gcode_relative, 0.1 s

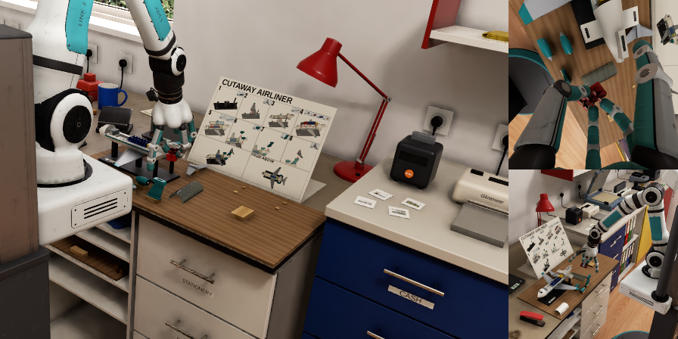R 484 99 156, 24 5 -97, 39 -92 5, 24, tips 0 -21 146, 91 -30 145, 11 15 146, -11 16 146, -89 -29 145. Base. Camera -449 -786 661, 77 51 -39, 60 -79 13

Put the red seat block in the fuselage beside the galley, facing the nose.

G91 G1 X4.7 Y21.6 Z2.0 A-1.1 B-1.6 C6.3 S8.6
M100 (middle) 0.9 0.6 0.1
